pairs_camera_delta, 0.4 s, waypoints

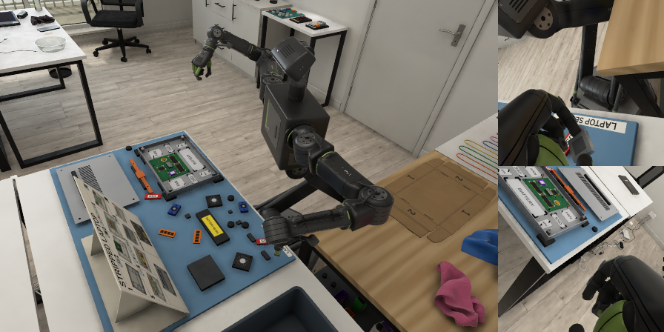R -224 -427 1665, -7 77 63, -58 48 -65, 17, tips 17 24 107, 17 70 108, 7 43 74, -10 40 66, -21 39 59. L 96 260 1089, -8 77 63, -24 60 -76, 11, tips 18 -28 106, 18 -65 108, 7 -44 66, -10 -40 59, -21 -41 53. Base. Camera 954, 7 -77 -64

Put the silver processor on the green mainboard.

R: position x=-1 y=+0 z=+1 rotation rx=+0.0 ry=+0.3 rz=+0.2 grip=+1 thumb thumb_x=+0 thumb_y=+0 thumb_z=+1 index index_x=+1 index_y=-1 index_z=+0 middle middle_x=+0 middle_y=-1 middle_z=-2 ring ring_x=+0 ring_y=+0 ring_z=-1 little little_x=+1 little_y=+0 little_z=-1 | L: position x=-78 y=-59 z=+40 rotation rx=+0.8 ry=-5.8 rz=-5.4 grip=-11 thumb thumb_x=+0 thumb_y=-2 thumb_z=-1 index index_x=+1 index_y=+5 index_z=-2 middle middle_x=+0 middle_y=-1 middle_z=-2 ring ring_x=+0 ring_y=-2 ring_z=-2 little little_x=+0 little_y=+0 little_z=-1 | base forward=+0 left=+0 turn_left=+0.0
